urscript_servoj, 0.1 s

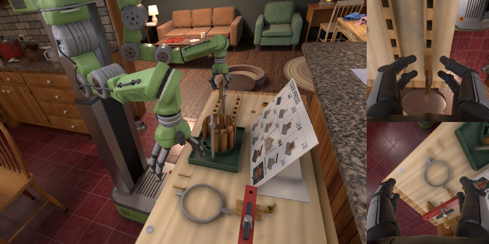R joints 24 1 92 16 126 141 48, 509 -390 231, 0 0 -100, 60 80 0, 126, tips 18 -74 147, 18 74 147, -18 74 147, -18 -74 147. L joints 19 -20 84 38 46 -127 27, 477 331 120, 1 0 -100, -100 -1 -1, 47, tips 18 31 147, 18 -31 147, -18 -31 147, -18 31 147. Torso joints 735. Base. Camera 716 -755 668, -35 74 -58, 93 35 -11
servoj([0.4242, 0.0156, 1.6041, 0.2873, 2.1928, 2.4548, 0.8378]) # right
rq_move(0) # right
set_thumb([0.018, -0.074, 0.147]) # right
set_index([0.018, 0.074, 0.147]) # right
set_middle([-0.018, 0.074, 0.147]) # right
set_ring([-0.018, -0.074, 0.147]) # right
servoj([0.3302, -0.3508, 1.4705, 0.6653, 0.7963, -2.2210, 0.4676]) # left
rq_move(160) # left
set_thumb([0.018, 0.031, 0.147]) # left
set_index([0.018, -0.031, 0.147]) # left
set_middle([-0.018, -0.031, 0.147]) # left
set_ring([-0.018, 0.031, 0.147]) # left
set_torso([0.735])
set_base([0.000, 0.000, 0.0000])

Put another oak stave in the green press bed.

rq_move(161) # left
set_thumb([0.018, 0.032, 0.147]) # left
set_index([0.018, -0.032, 0.147]) # left
set_middle([-0.018, -0.026, 0.147]) # left
set_ring([-0.018, 0.025, 0.148]) # left
set_base([0.000, 0.000, -0.0001])
